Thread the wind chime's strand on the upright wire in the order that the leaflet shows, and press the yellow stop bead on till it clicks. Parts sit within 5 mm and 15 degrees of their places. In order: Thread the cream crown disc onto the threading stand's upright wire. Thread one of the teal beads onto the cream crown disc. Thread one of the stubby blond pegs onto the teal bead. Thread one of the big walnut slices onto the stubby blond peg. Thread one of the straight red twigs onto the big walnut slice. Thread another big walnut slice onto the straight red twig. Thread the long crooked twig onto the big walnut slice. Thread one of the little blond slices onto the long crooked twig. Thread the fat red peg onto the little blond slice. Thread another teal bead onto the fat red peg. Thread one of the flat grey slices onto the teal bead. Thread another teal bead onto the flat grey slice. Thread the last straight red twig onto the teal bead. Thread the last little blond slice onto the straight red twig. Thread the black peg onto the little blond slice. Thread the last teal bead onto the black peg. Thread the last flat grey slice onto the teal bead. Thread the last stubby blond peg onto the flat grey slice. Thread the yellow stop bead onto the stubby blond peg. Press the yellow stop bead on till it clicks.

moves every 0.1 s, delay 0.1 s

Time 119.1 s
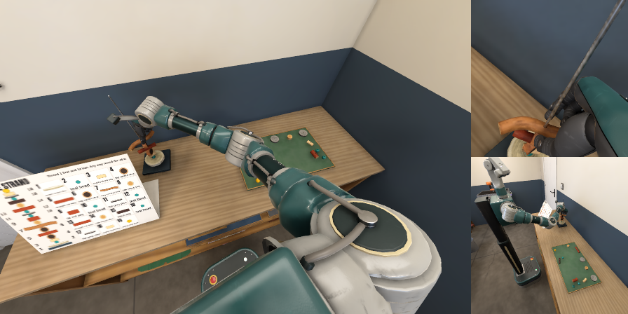C555 R400624362470594483440495580013t516527625i515566626m507544569r490541562l479540556e507593321 E472555

R517483508t499500500r500500502l500499502
R530479512501499499500m499500502r500500502l500500502
R539485510503497497500m499501502
R545497506506494495500t500497500i500503500
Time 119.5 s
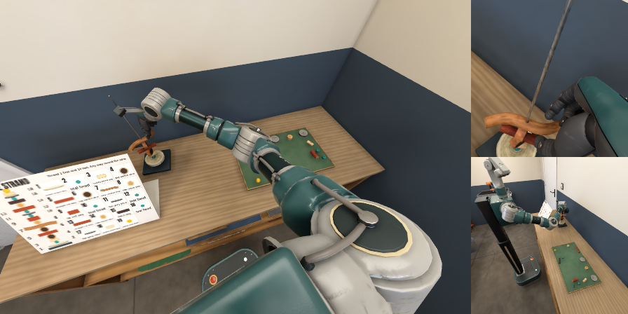C555 R409618366471594484439495579014t515526625i515567626m506543573r490541565l478539559e513592324 E472555

R550508502508492494500r500499501
R553516499509491493500i500502499
R554518498510491492500
R553517498510490492500e550501499
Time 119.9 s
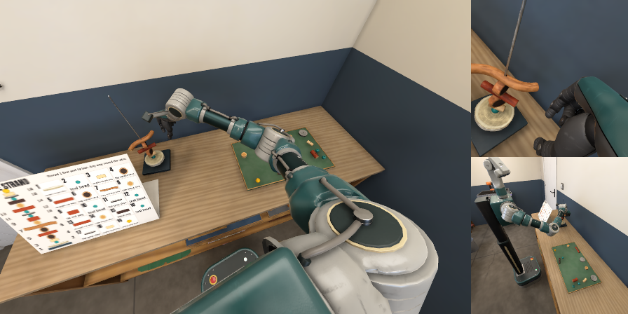C555 R430622368480598493430491571018t515524625i515569625m506544574r490540566l478539559e531594326 E472555

R553517498509490492500i500501500e550498497
R554518498509491492500e550497494
R554518498510491492500e549496491
R554518498510491492500
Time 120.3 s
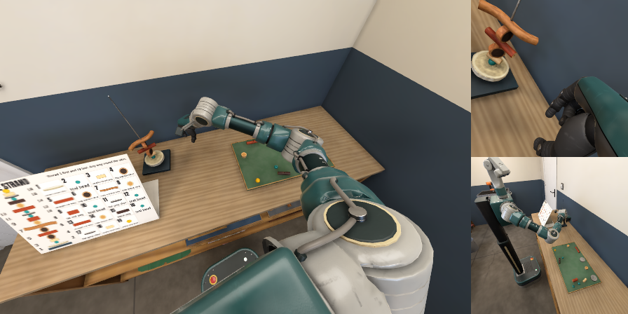C555 R452629368491599505421490560018t515523625i515570625m506544574r490540566l478539559e551595324 E472555

R554518498509490493500
R553518498509490493500
R554517499510491492500
R554517498510491492500
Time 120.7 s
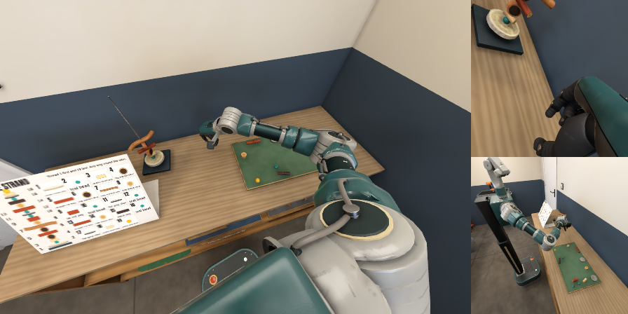C555 R474637368500598518412491547019t515523625i515570625m506544574r490540566l478539559e570592319 E472555

R554518498510491492500
R554519498509491492500
R554518498509491492500
R548521498509491493500
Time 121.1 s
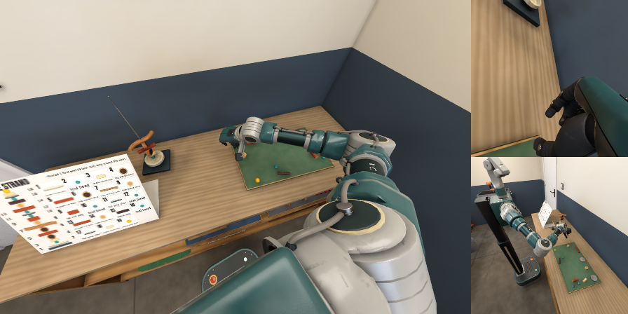C555 R497644369508594533406495535019t515523625i515570625m506544574r490540566l478539559e587585312 E472555

R539528498507493495500
R525533498504496497500
R511532499502498498500
R502523499
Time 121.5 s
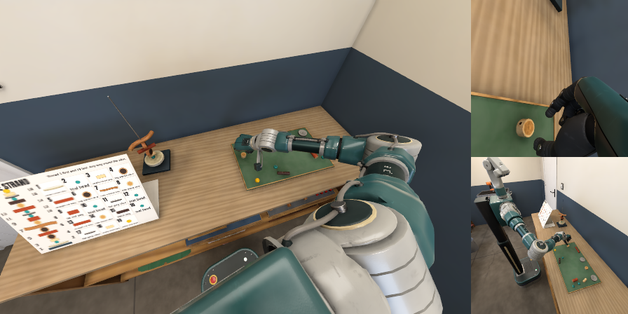C555 R511656369510590541404499527019t515523625i515570625m506544574r490540566l478539559e595580306 E472555

R499511499
hold
hold
hold
hold
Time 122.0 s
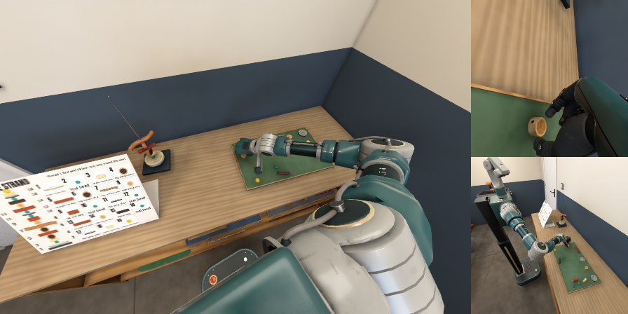C555 R511660369511590542403499526019t515523625i515570625m506544574r490540566l478539559e594583306 E472555

hold
R500499500
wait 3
R499501499
R499503500500501500500
R498504501
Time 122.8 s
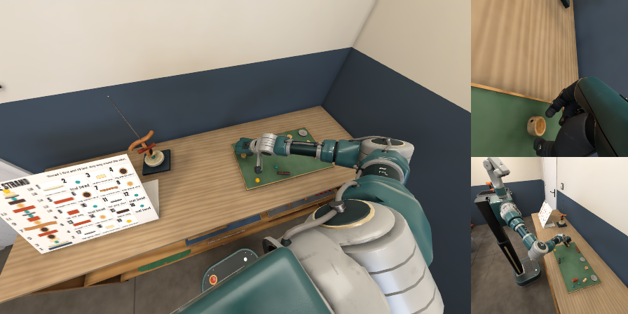C555 R511660370511590542404499526019t515523625i515570625m506544574r490540566l478539559e594583306 E472555

R498504502500501500500
R498505501500501500500
R499505500
R500505499
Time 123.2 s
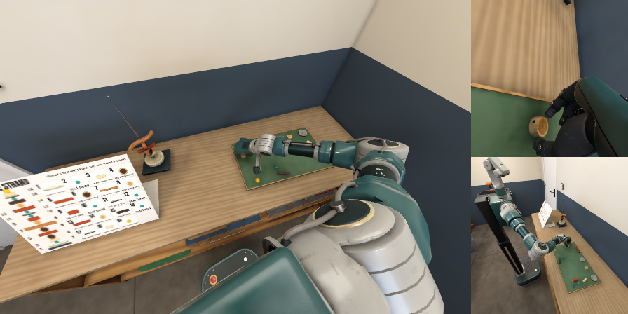C555 R510662371511590541404499528019t515523625i515570625m506544574r490540566l478539559e593585306 E472555

R500505499
R499506499
R499505499
R500499499
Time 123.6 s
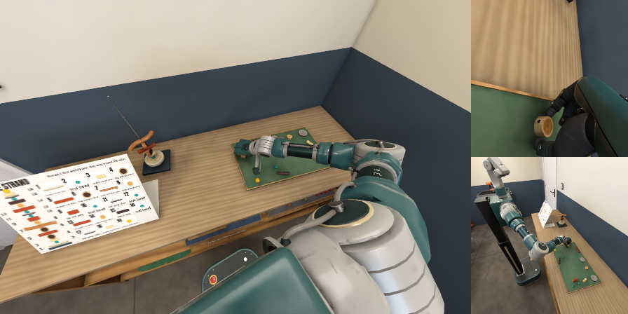C555 R510665371511590541404499528019t515523625i515570625m506544574r490540566l478539559e592587306 E472555

hold
hold
hold
hold
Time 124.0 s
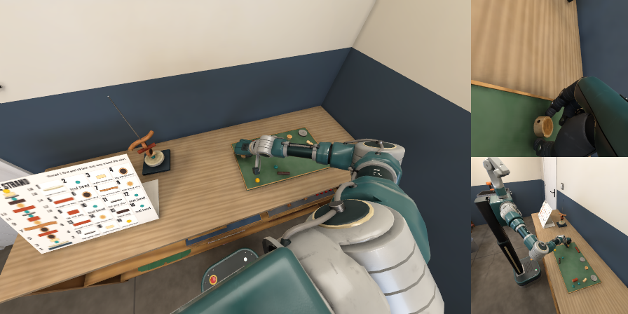C555 R510664371511590541404499528019t515523625i515570625m506544574r490540566l478539559e592586306 E472555

hold
Rt500503500i499499500
Rt500506500i499496500
Rt500506500i500496500
R499500498t500506500i500495500
Rt500501500i500499500
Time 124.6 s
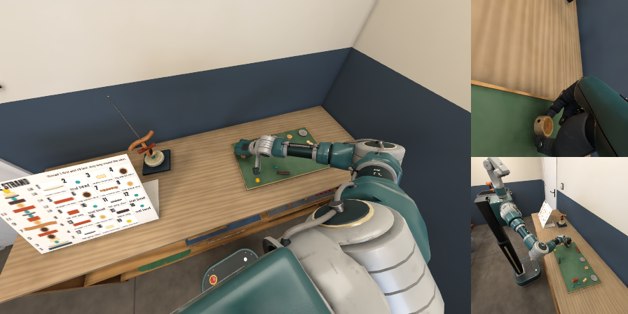C555 R510664371511590541404499528013t515528625i515568625m506544574r490540566l478539559e592586306 E472555

Rt501505499i501495499m500500499r500500499
Rt501507498i501493498m500500497r500500497l501500497
Rt502509498i501492499
Ri501493499m500500497r500500497
Rm500500497r500500497l501500498
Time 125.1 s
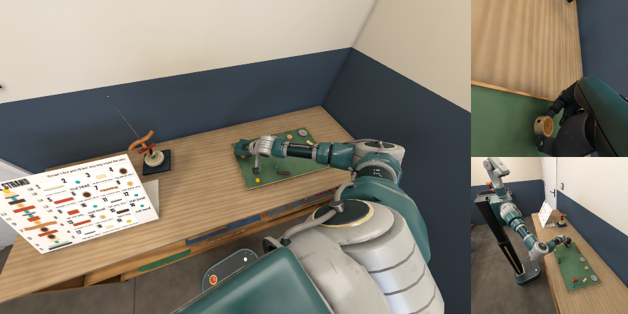C555 R510665371511590541404499528012t514529625i515567625m506544572r490540563l479539557e592587306 E472555

Rm500500497l500500498
R500498499t501507498m500500497r500501497l500501498
R499485498m500500497
R498468499i500494498l500501499
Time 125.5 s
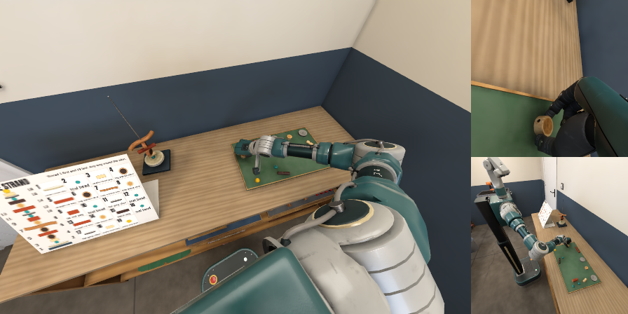C555 R510664371511590541404499528011t515529625i515566626m506544568r490541560l479540554e592586306 E472555

R491458499498502503500t500505499i500495499
R482459498494504506500m500500501r499501500
R471461498490505508500r499500501l500500501
R464460499487506510500
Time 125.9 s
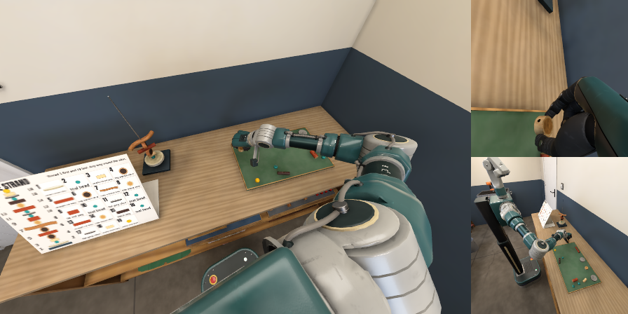C555 R505649370508593536405496531012t515529624i515567626m506544566r490541559l478540554e594581307 E472555

R460458499486507511500
R460458498486507512500
R461458497486507512500
R461459497485507511500
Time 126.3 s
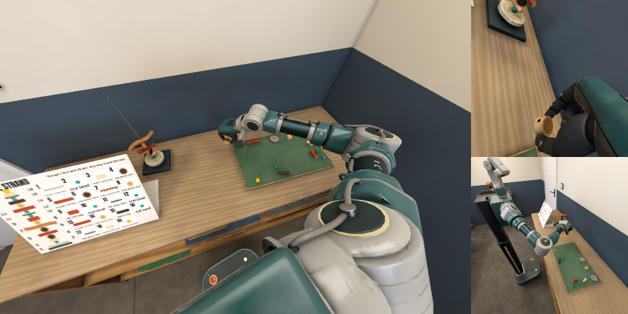C555 R489632369495598517410488541012t515529624i515567626m506544567r490541560l478540555e588581313 E472555

R461459498485507511500
R460460498486507512500
R461459498487507512500
R461460497486507512500e474499515
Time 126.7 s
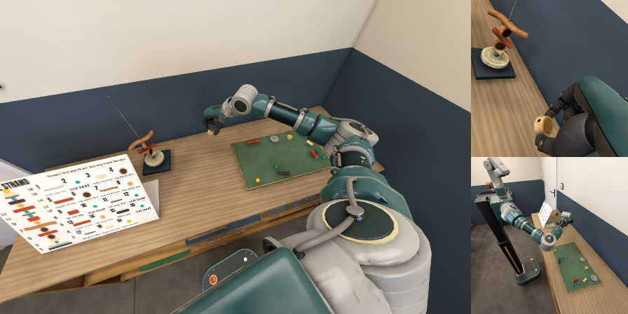C555 R473616368479598498417484553012t515529624i515567626m506544567r490541560l478540555e578583319 E472555

R461459497486507511500
R461460497486507511500
R461460497486508512500
R461461497486508512500
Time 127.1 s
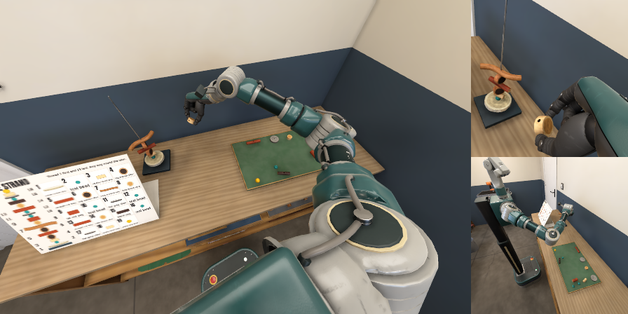C555 R457599366463591481425483564012t515529624i515567626m506544567r490541560l478540555e567583325 E472555

R461460497487507512500
R461461497487507511500
R461461497486507511500
R461461496486507512500
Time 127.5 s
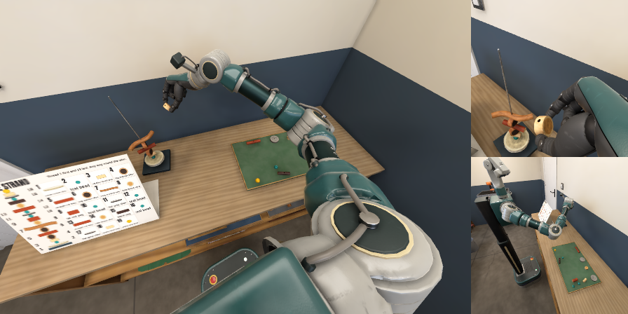C555 R441583365447579469435485574012t515529624i515567626m506544567r490541560l478540555e554582330 E472555

R461461496486507512500
R461463496486508512500e468492506
R463470496487507511500
R464480496488507510500
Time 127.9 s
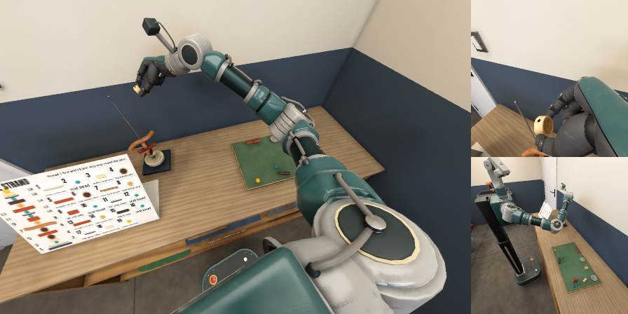C555 R424567364432561460444492583012t515529624i515567626m506544567r490541560l478540555e540579332 E472555

R459492495488507510500
R453502494488507510500
R458512495491505508500
R471514496495503505500
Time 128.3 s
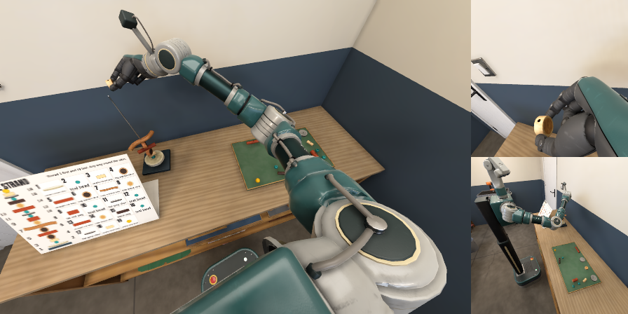C555 R407564362421544457452500588012t515529624i515567626m506544567r490541560l478540555e527581332 E472555

R487510498
R496503498
hold
hold
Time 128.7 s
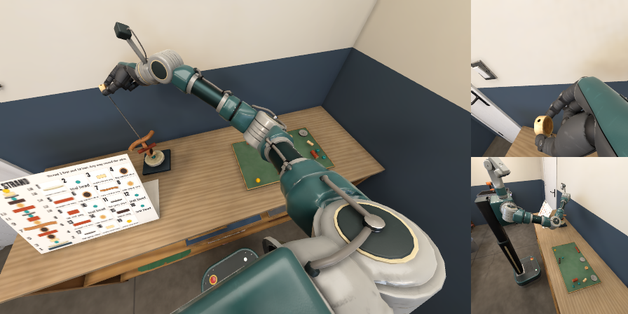C555 R402567362419540457454501589012t515529624i515567626m506544567r490541560l478540555e522584330 E472555

hold
hold
R500500498
R500500497
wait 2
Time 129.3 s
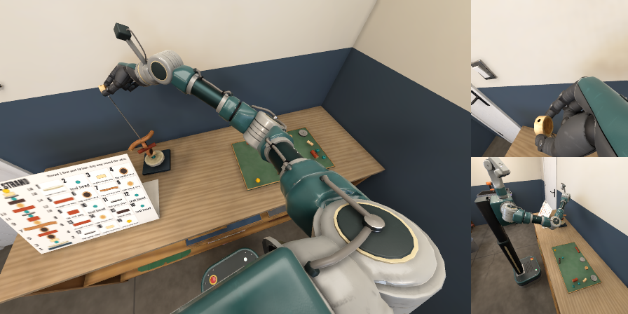C555 R402567362419540458454500589012t515529624i515567626m506544567r490541560l478540555e522584330 E472555

hold
R500501499
R500503498501500500500
R500505498
R499505498
R499505499
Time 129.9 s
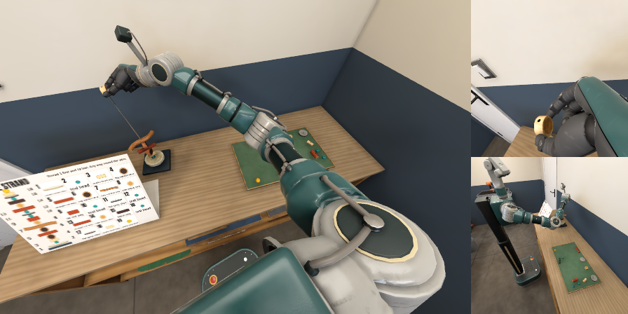C555 R402568362419541458454500589012t515529624i515567626m506544567r490541560l478540555e522585329 E472555

R499506498
R500505498
R500503498
hold
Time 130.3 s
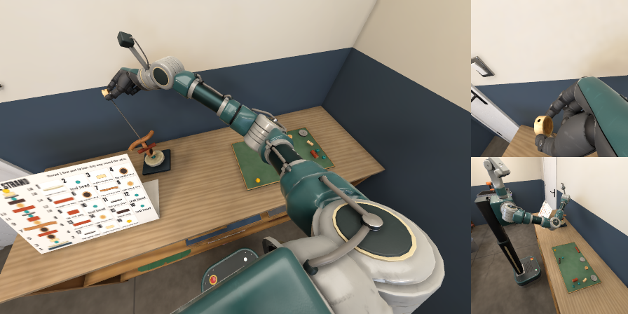C555 R402571362419541458454500589012t515529624i515567626m506544567r490541560l478540555e522586329 E472555

hold
R499501498
R500511497500503500500
R500524497500506500500
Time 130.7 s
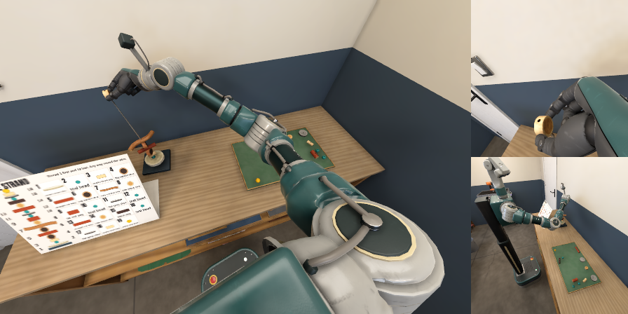C555 R402572362419541458454500589012t515529624i515567626m506544567r490541560l478540555e522586329 E472555

R500539496500510500500
R500546496501512500500
R500552495501514500500
R500552496500514501500
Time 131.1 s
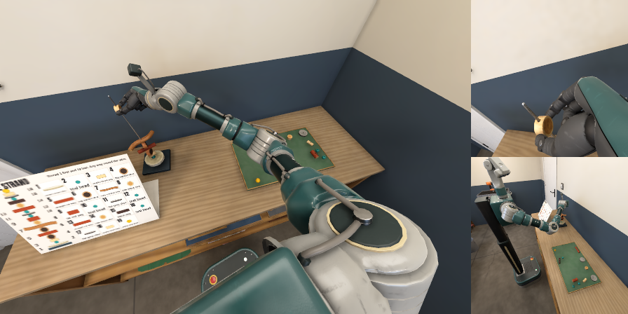C555 R402588362414541470467499595012t515529624i515567626m506544567r490541560l478540555e524595325 E472555

R499553495500514501500e495538470
R500552496500514500500e493535467
R500545496500512500500e490530468
R499537497500510500500i501493498e489525471
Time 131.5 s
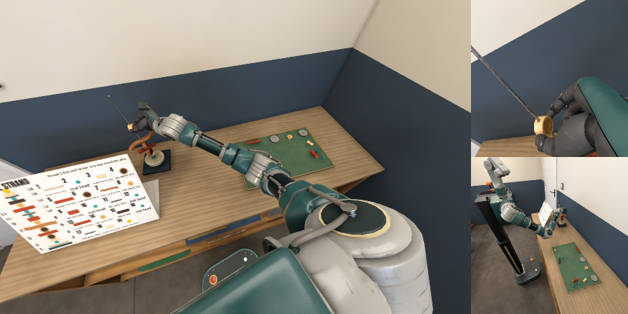C555 R402609362409540488486500599012t515529624i515567626m506544567r490541560l478540555e523611313 E472555

R499526497500507500500i501494498e491517479
R499517498500505500500t500504499i500495499e494510486
R500508499t500501500i500499500
R500504499t500499500i500501501
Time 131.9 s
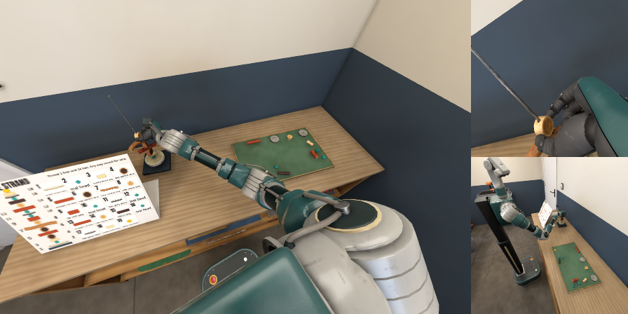C555 R402619362408540496495500600012t515528625i515567625m506544567r490541560l478540555e520619304 E472555

Ri500501500
Rt500498500i500502500
Rt500497500i500503500
Rt500494500i500505500m500500501r500500501l500500501
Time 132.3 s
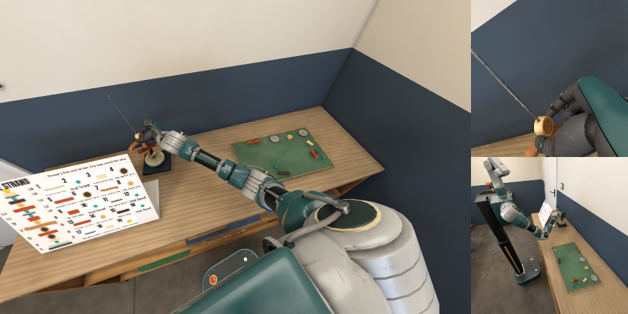C555 R402620362408540496496500600015t515527625i515569626m506544567r490541560l478540555e520619303 E472555

Rm500500502r500500502l500500502
Ri500502500m500500502r500499504
R506498499m500500505r500499504l500500502
R521496499i500499500m500500505
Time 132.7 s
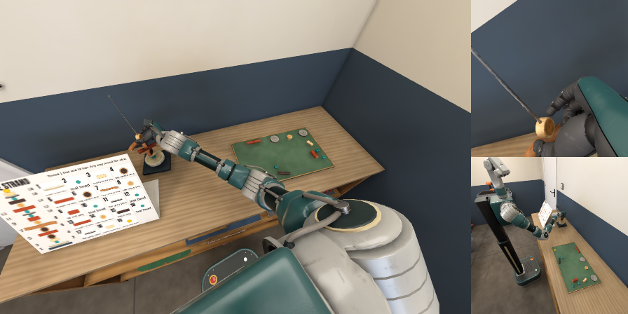C555 R402620362408540496496500600022t515521625i515573626m506544569r490540563l478540557e520619303 E472555

R537495500500502499500m500500502r500500502l501500501
R548498500499505497500m500500502l501500501
R551502500497508496500t500505500i500495500l501499502e538507493
R553506500496510495500t501506499i501493499m500500501l501499501e538506491
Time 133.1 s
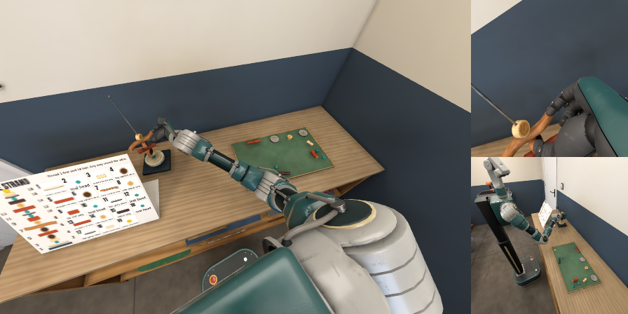C555 R418619363409542500500501600022t515521625i515573626m506544573r490540566l478540558e531622302 E472555

R555507500496511495500t500502500i500497500m500500501l500499501e538506489
R556508499496511494500t500501500i500499500
R557508500496511494500
R557508501496511494500
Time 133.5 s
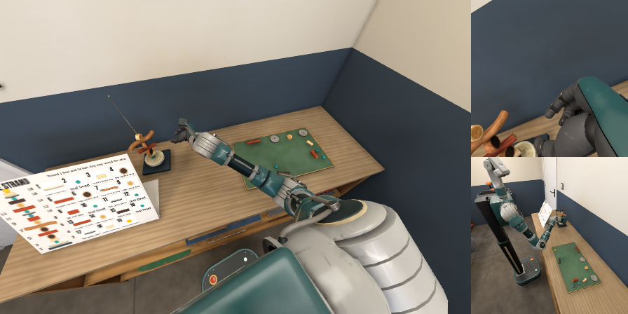C555 R440622363414549511516506599016t515525624i515569626m506543574r490540566l478539559e546624297 E472555

R556508501495511494500e537497488
R556508500495512494500e536495489
R556508500496512494500e536493488
R557509500496512494500
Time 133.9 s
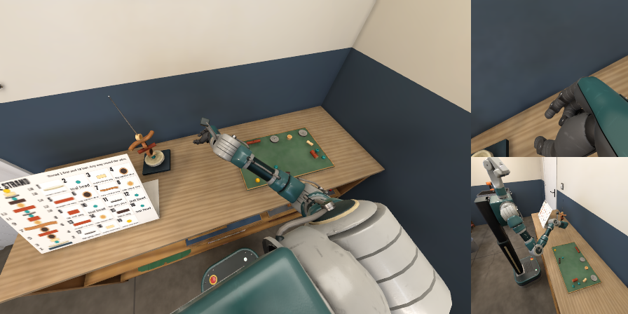C555 R464626364420557521532511594016t515525625i515568626m506543574r490540566l478539559e561624292 E472555

R557508501496511494500
R556508501495511494500
R556508501495512494500e533486488
R556508501496512494500e533484488
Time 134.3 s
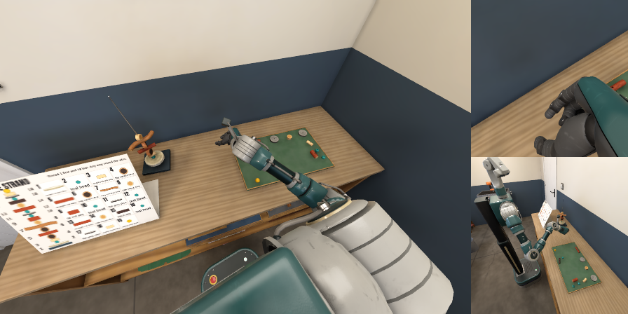C555 R487630365429564529547513587015t515525625i515568626m506543574r490540566l478539559e575620286 E472555

R556507500496512494500e532483487
R556508500496511494500e530483486
R555507500496511494500e528482486
R556508501496511494500e526481487
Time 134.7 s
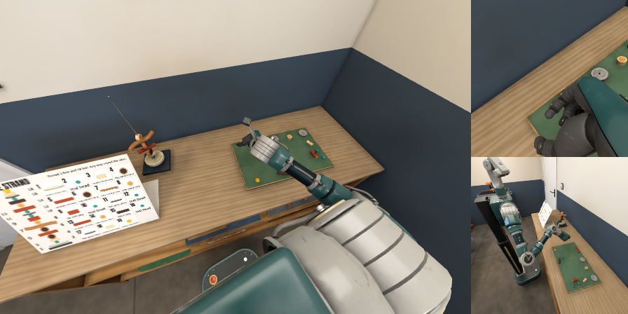C555 R510633366440571535562514578015t515525625i515568626m506543574r490540566l478539559e588614281 E472555

R556507501495512494500e524481487
R556508501495512494500e522482487
R555508501496512494500e519483486
R555508501496511494500
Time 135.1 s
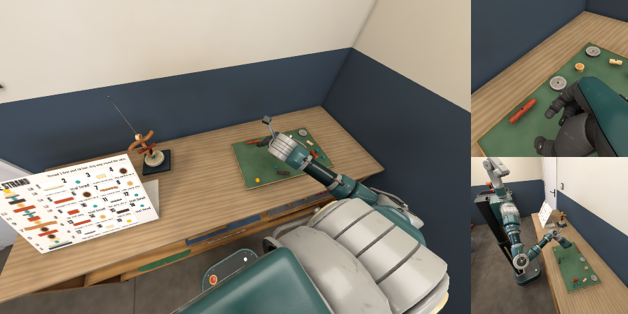C555 R534637367451578539574513566015t515525625i515568626m506543574r490540566l478539559e598606275 E472555

R555507501496511494500
R556507501496512493500
R556508501496512493500e511489490
R555508501495512494500e510488492
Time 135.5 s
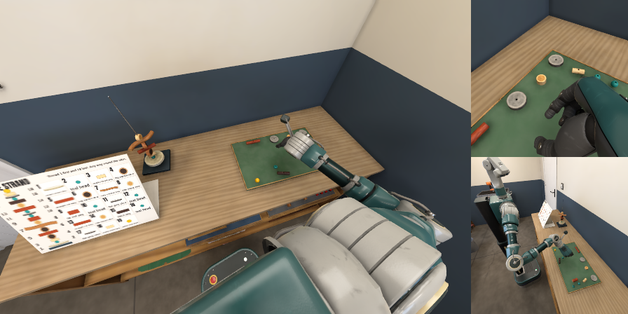C555 R557640368465584541585510552015t515525625i515568626m506543574r490540566l478539559e603601269 E472555

R555508502496511494500e508490493
R555507502496511494500e506493494
R555508501496512494500e505494497
R556507501496512494500e504494499
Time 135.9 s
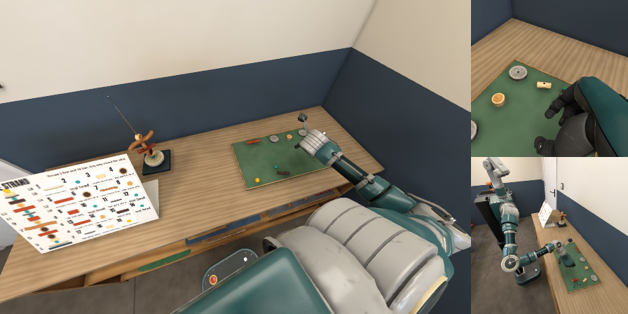C555 R580644369478589540592506538015t515525625i515568626m506543574r490540566l478539559e607597266 E472555

R552511501496511494500e502496501
R542519501497509495500e499500504
R529526501498506496500
R514529500499503498500
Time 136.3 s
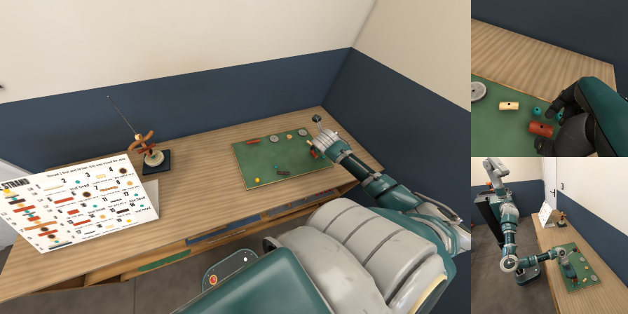C555 R600650370489592538597501524015t515525624i515568626m506543574r490540566l478539559e607595266 E472555

R503524499
R499513499
hold
hold
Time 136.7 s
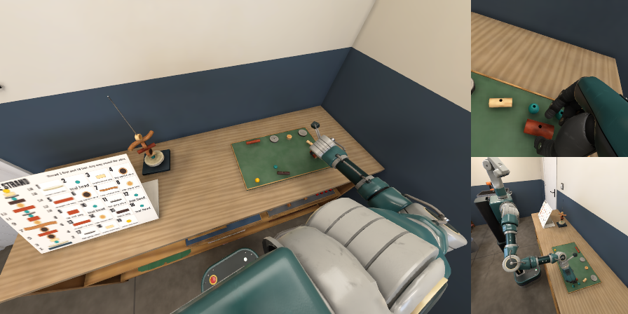C555 R603659370491592538597501523015t515525624i515568626m506543574r490540566l478539559e605599267 E472555

hold
hold
hold
R499499500
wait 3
R500500499
R500502500
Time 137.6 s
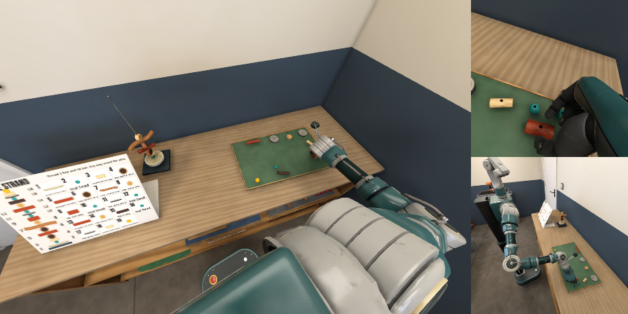C555 R603658370491592538597501523015t515525624i515568626m506543574r490540566l478539559e605599267 E472555

R500504501
R500505502
R500505502
R500505501
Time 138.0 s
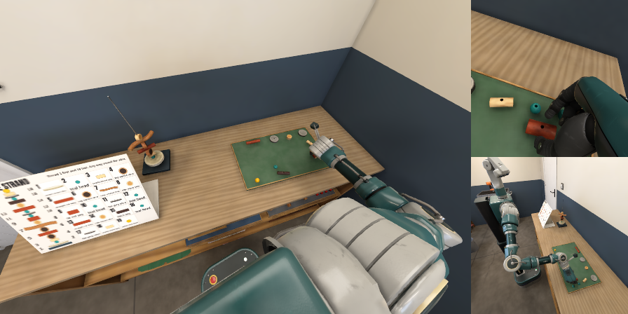C555 R603660371491592538597501522015t515525624i515568626m506543574r490540566l478539559e605599267 E472555

R500505500e499500504
R500505500
R500505500
R499506500
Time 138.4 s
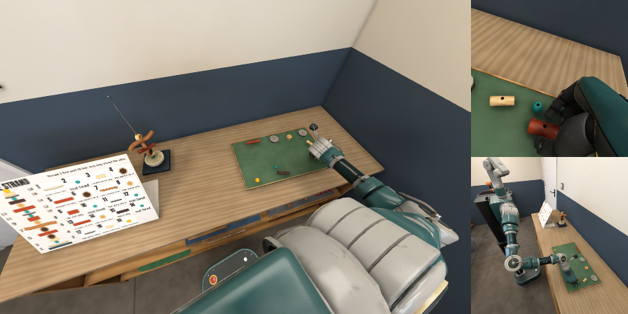C555 R603663372491592538597501522015t515525624i515568626m506543574r490540566l478539559e604600268 E472555

R499506499
R499505499
R500504499
R500499499
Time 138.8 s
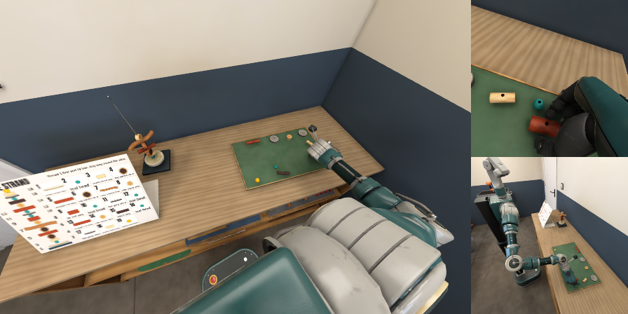C555 R603665372491592538597501523015t515525624i515568626m506543574r490540566l478539559e603601269 E472555

hold
Rt500501500i499499499
hold
hold
hold
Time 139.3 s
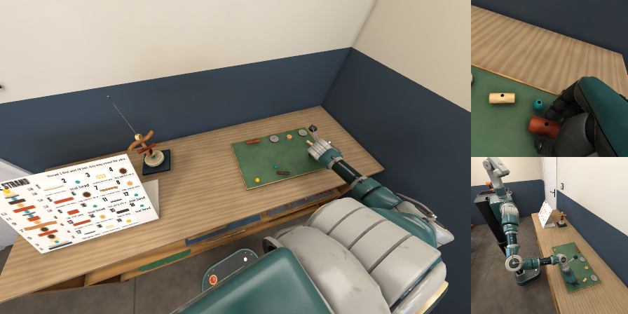C555 R603665372491592538597501523014t515526624i515567625m506543574r490540566l478539559e603601268 E472555

Rt500504500i500498501
Rt500505500i500497501
Rt500505500i501496500
Rt500505500i501493500
Rt500501500i500497500
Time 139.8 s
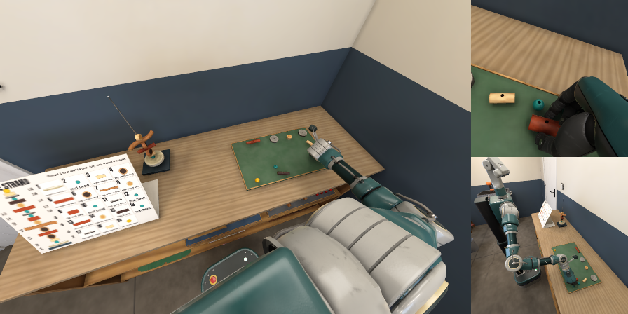C555 R603665372491592538597501523009t515530625i515565626m506543574r490540566l478539559e603601268 E472555

Rt500505498i500494498m500500499r500500499l501500499
Rt501507497i501493497m500500497r500500497l501500497
Rt500509498i501492498
Rm500500497r500500497l501500497
